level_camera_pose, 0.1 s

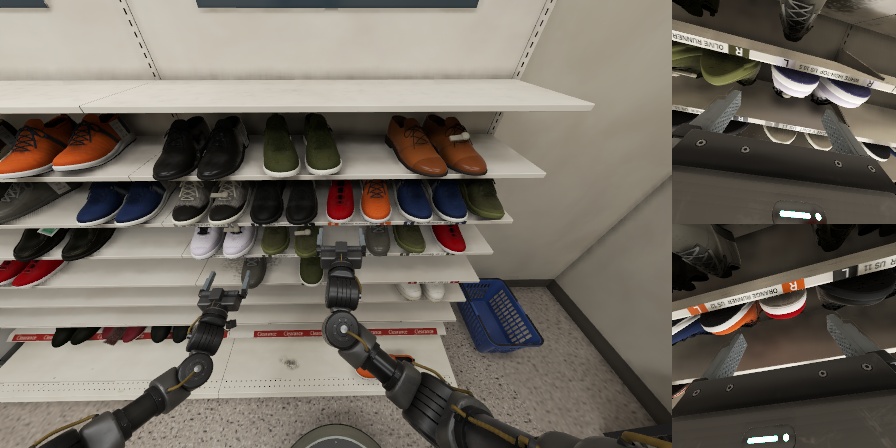R 15 482 495, 0 0 100, -100 0 0, 110. L -359 640 451, -3 0 100, -100 -1 -3, 110. Base. Head 0 42. Camera 1530, 0 67 74, 100 0 0
R504620374500500600400500500110 L410660363497500600400499497110 B500500500 E500500

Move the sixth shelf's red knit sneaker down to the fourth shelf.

R504621376500500600400500500110
